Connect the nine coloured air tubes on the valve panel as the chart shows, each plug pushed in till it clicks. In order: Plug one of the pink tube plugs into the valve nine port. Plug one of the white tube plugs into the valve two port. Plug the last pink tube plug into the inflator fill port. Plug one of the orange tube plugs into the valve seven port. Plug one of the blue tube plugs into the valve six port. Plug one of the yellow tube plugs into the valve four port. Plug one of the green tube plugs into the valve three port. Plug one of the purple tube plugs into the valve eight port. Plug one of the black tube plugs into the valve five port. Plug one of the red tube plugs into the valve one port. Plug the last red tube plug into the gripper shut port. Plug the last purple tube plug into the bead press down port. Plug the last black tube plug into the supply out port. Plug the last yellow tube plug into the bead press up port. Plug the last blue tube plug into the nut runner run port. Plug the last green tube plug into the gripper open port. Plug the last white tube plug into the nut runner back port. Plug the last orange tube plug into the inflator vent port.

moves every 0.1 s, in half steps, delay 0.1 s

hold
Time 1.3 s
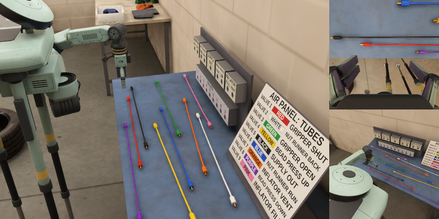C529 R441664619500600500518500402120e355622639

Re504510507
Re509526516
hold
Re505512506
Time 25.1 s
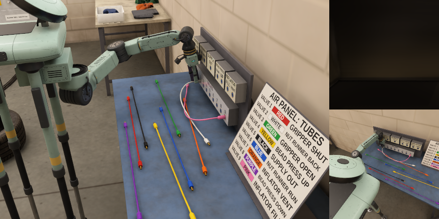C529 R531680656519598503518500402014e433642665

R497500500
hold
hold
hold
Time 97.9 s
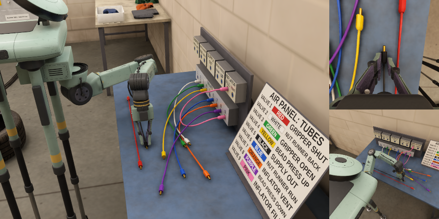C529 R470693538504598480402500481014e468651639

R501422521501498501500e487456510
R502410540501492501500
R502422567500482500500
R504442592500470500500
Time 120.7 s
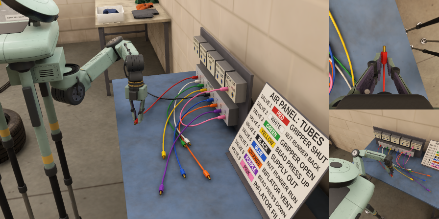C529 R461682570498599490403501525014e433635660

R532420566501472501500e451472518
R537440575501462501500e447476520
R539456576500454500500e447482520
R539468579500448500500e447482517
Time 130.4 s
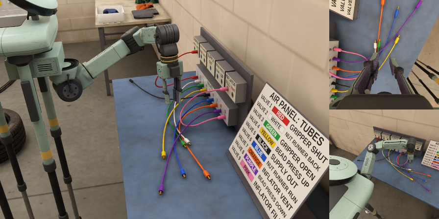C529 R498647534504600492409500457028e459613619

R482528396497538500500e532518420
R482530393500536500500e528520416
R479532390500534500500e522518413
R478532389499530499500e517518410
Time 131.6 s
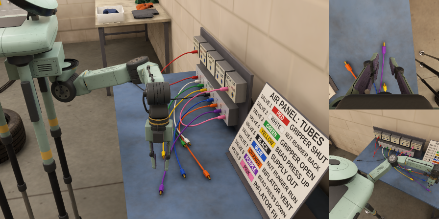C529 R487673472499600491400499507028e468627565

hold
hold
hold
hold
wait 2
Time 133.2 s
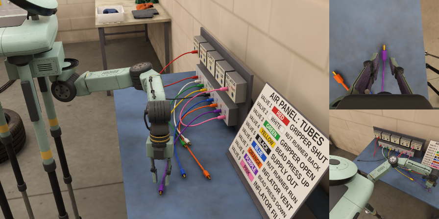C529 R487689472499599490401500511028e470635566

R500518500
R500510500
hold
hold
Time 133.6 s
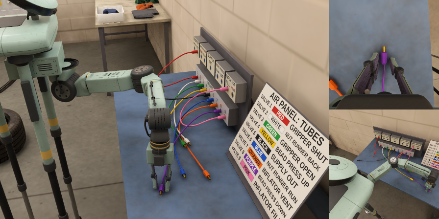C529 R487694472499599490401500511028e471638567

R500504500500500500472
hold
hold
hold
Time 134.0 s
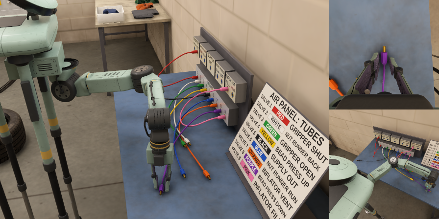C529 R487694472500599490401501511023e471638567

R500502500
hold
hold
hold
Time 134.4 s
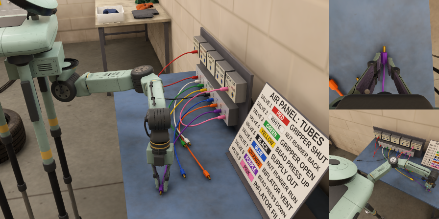C529 R487694472499599490401501511014e471638567

hold
hold
R499478501
R498450504e494470503
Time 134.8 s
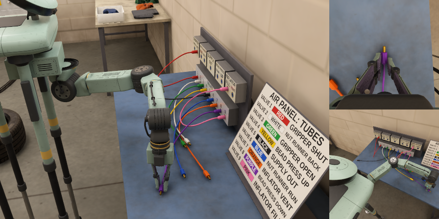C529 R487694472499599490401500511014e471638567

R500418514500498500500e493456510
R498400524500496500500e492450515
R498390532500490500500e489442521
R495388541501482501500e486442526
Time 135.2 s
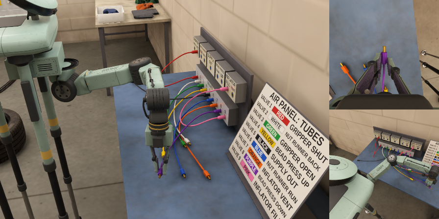C529 R486675475500599489400501509014e469630569

R494394552501474501500e486444538
R493408559501470501500e486448549
R489420570501464501500
R486438579501460501500
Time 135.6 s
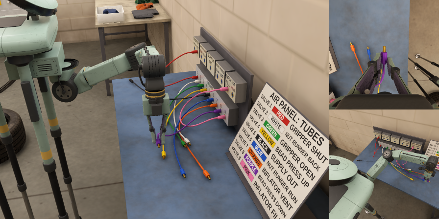C529 R485653487502599489401500488014e467617578

R486454587501458501500e496486575
R484462597501456501500e495494582
R484476597501456501500e486490587
R483482599503456503500e478484590
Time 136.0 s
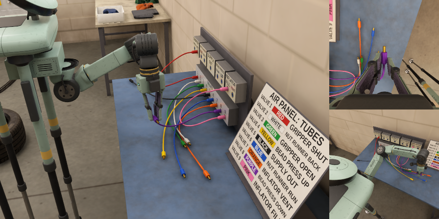C529 R482643507505599490409500458014e465612595

R480484601503456503500e470482591
R482486600501456501500e465484591
R483486601501456501500e459486588
R486486601500456503500e455488584
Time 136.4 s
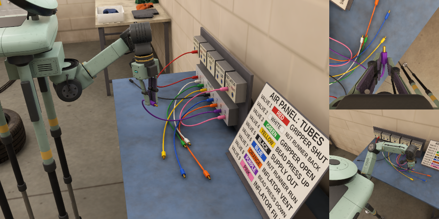C529 R478640528508599492428500431014e458609615

R494486602500456503500e452492581
R507488601501456501500e453494572
R524490595503456503500e456496561
R541492590501456501500e462498547
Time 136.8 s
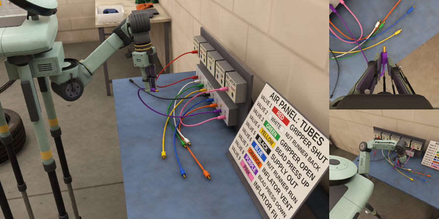C529 R478637550509599495454500411014e448607633

R560494581501456501500e471500533
R573496571501456501500e483498516
R582498563501458501500e494496503
R587500558501460499500e503496494
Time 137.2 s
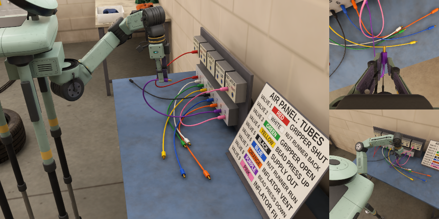C529 R491636567508600498486499401014e442607640

R595502557501464499500e512502489
R600504557501468499500e519504482
R606512557500474497500e528510477
R606520554500482497500e533518471
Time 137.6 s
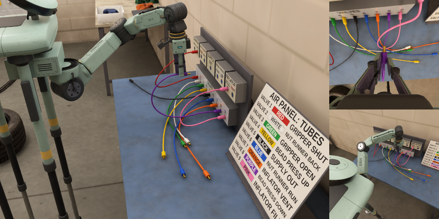C529 R512636580507600500512499401014e444607637

R602530547501490499500e538524467
R592538534503496497500e539526466
R572538520e532524473
R548532510
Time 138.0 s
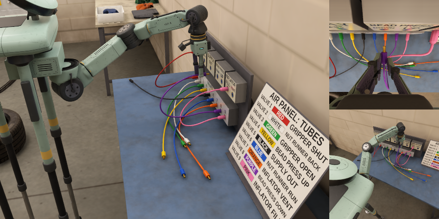C529 R532643589507600501519500402014e453612630

R525518504500500497500
hold
hold
hold
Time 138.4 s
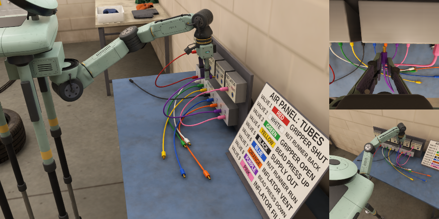C529 R537646590509600501519500402014e456614628

hold
R508500500
R516500502500498500500
R518500502
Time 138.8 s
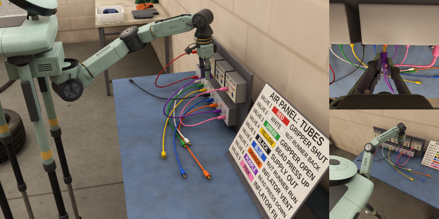C529 R538646590509600501519500402014e456615628

R518500502
R518500505
R520500503
R524502505
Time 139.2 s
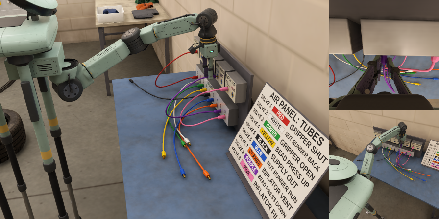C529 R541646590508600501520500402014e458615624

R524502505
R523502503502500496500
R513502502
R506502500
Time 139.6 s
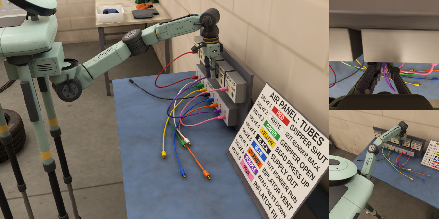C529 R543646591507600502520500402014e460616620

R500502500
R497500500
hold
hold
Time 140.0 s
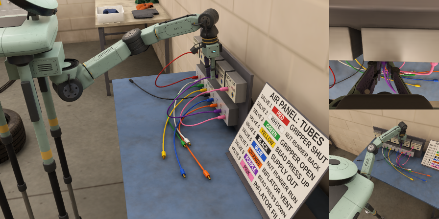C529 R543646591509600502520500402014e459616622

R499500499500500500514
hold
hold
hold
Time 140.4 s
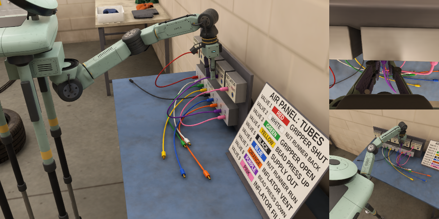C529 R543646591509600502520500402024e459616622

R499496501
R489480502
R476460506e483474508
R454450524e467468532
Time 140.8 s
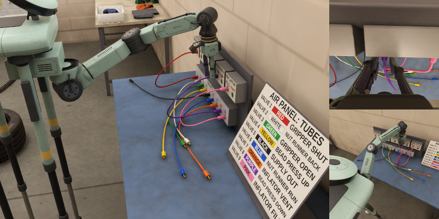C529 R541643591509600502519500402028e459615623

R433454549500498500500e449470562
R424470569499490501500e437480579
R418484580499482501500e427486586
R420496584500474503500e423492581
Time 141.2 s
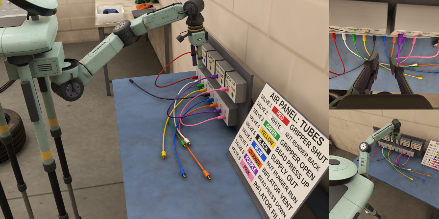C529 R527635602509600502524500403028e448609634

R425500581500466503500e426494570
R430502577499460501500e427494560
R434504570499456501500e428494549
R437504567500454503500e431494540
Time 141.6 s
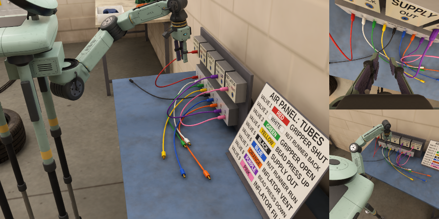C529 R511635619509600504549499413028e431607650

R437506570500452503500e431492535
R439508569501452501500
R437510570500452500500
R437512567500452500500
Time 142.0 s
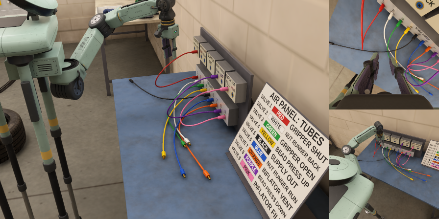C529 R498636634507599507576500435028e416606658

R439518566500452503500
R440522565500452503500e444520528
R443524565500454500500e447532531
R443528565500454500500e445532527
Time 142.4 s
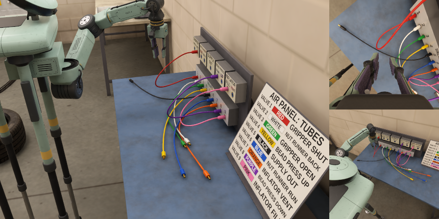C529 R485640648504600509594499466028e401608665

R440532565501452501500
R443532562501454501500e443526518
R443532562501454501500e446526515
R443534562499454501500e442516508
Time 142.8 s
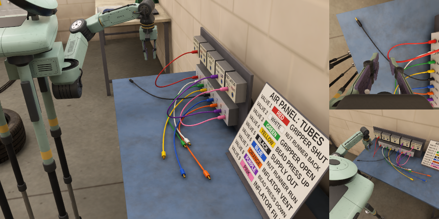C529 R472647662501599510600499501028e388614670

R442534563499454501500e435500498
R440536565501454501500e435500495
R437538567501458501500e439510497
R434544570500466500500e439522500
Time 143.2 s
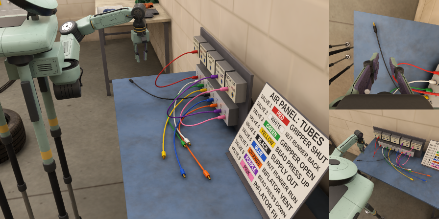C529 R459655676497599510593500535028e375616670

R436552572500472500500e441530501
R443562562501480501500e449534501
R455566548501488501500e458534502
R472560529
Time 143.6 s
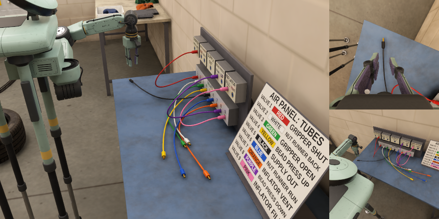C529 R446667690495599509585500552028e363622671

R488548514
R497526503
hold
hold
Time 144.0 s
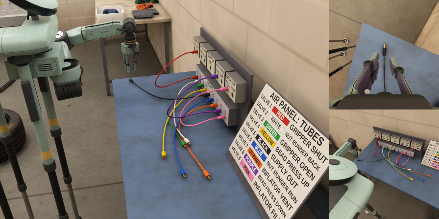C529 R443675693494599509585500553028e359628671

hold
R503528500500502500500
R503558500
R503572500499502499500e496534507
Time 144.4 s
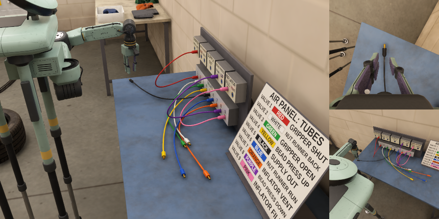C529 R443679693494599509585500552028e359629672

R501568501500502500500e490528504
R500550500501502499500e494520503
R500532500
R500518500
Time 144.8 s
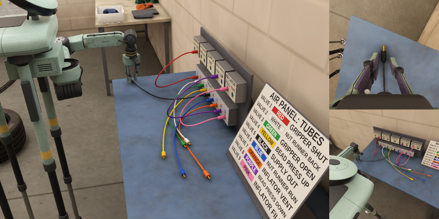C529 R444692693495599509586500551028e358635673

R500510500
hold
R500502500500500500472
hold
hold
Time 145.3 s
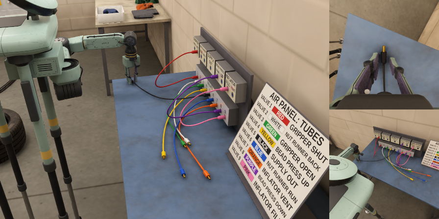C529 R444694693495599509586499551028e357637673

hold
hold
hold
hold
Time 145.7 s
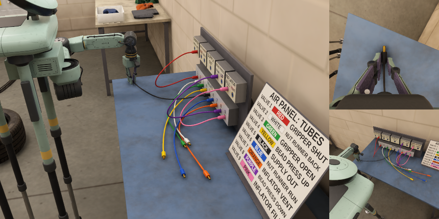C529 R444694693495599509586500551015e357637673

hold
hold
hold
R500476500
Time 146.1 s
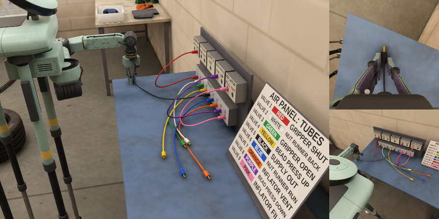C529 R444694693495599509586499551014e357637673

R503448497
R509420492500502500500
R516404482500508500500e521450494
R528398471499518501500e529444492
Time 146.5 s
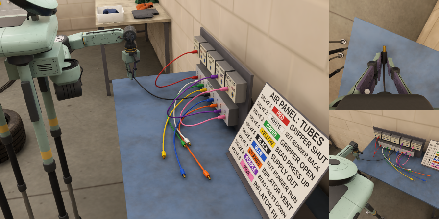C529 R445684692496599509586499551014e358633672

R537400460499528501500
R544414453500536500500
R548426449500542500500
R551434449500548500500e551472499
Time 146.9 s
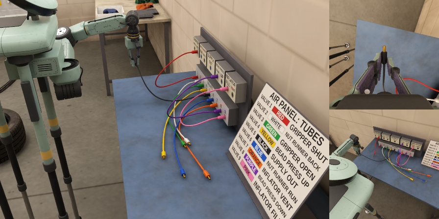C529 R452663684497599510594499533014e366622671

R550440448499550501500e550474497
R550444448500550500500e552478497
R551448446500550500500e554482496
R554452444499550499500e558484495
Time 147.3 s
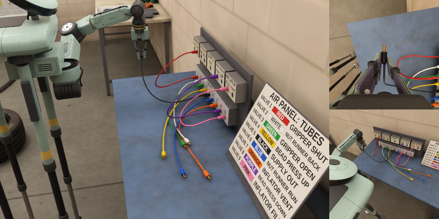C529 R463649673500599510600500497014e377617671

R557458441497550500500e562486493
R558464439500550500500
R558472437500550500500
R561478434500550500500
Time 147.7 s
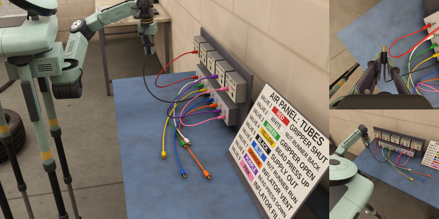C529 R475639660504600509592500460014e390613669

R563484435499550499500e567496486
R563490433499550499500e568496482
R563496433500550500500e570502481
R563500433500550500500e570504478
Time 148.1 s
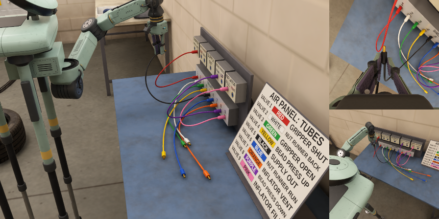C529 R488636646506600506570500429014e406613666

R566502430499550499500e572506474
R567502428499546499500e575506468
R573502426499544499500e578504460
R580508427501536499500e578500451
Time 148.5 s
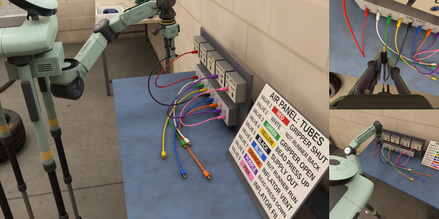C529 R503636631508600503539500408014e422613660

R587516432501526499500
R591528445500516497500
R586538466500506497500
R570538486
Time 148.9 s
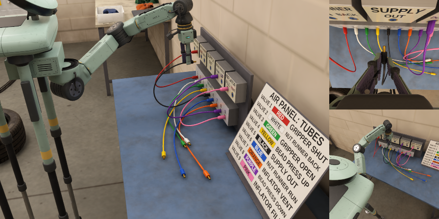C529 R521639616508600502519500402014e440615648

R548530499
R524518505
R507506504
hold
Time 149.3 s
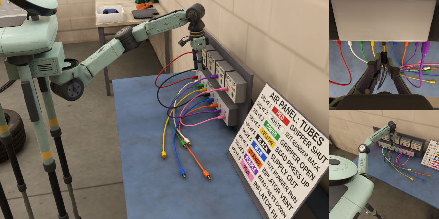C529 R532646614509600501518500402014e448619642

R500498500500500500500
R500500500
hold
R507500502499500501500
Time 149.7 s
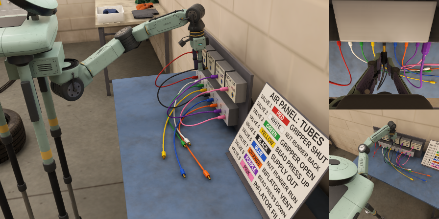C529 R532645614509600502518500402014e448619642

R517500503500500503500
R520500503
R517500503
R517500503e508494485
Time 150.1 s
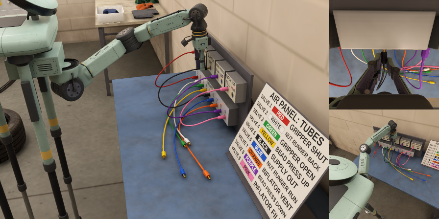C529 R535646615507600501518500402014e450619639

R520500503
R524500505
R524500505
R523502503
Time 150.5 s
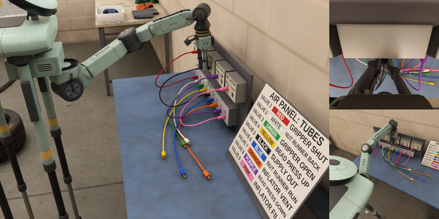C529 R537645616506600501518500402014e453618635

R518502502
R506500500
R499500499
R496500498
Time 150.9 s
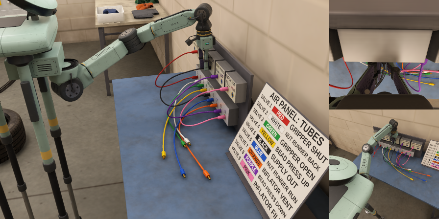C529 R539646616506600502519501402014e453618635

hold
hold
R499498499499500501514
hold
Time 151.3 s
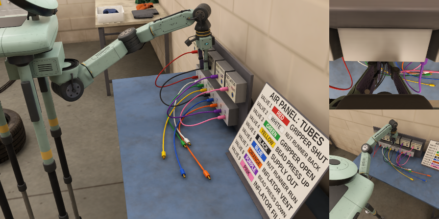C529 R539646616508600502519500402014e453618636

hold
hold
R497498500
R489480494
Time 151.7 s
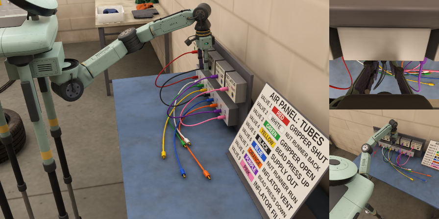C529 R538645616507600501518500402028e453618636

R476460484
R460452458500502500500e483470502
R450456429500506500500e481470504
R446472411500516500500e489482502
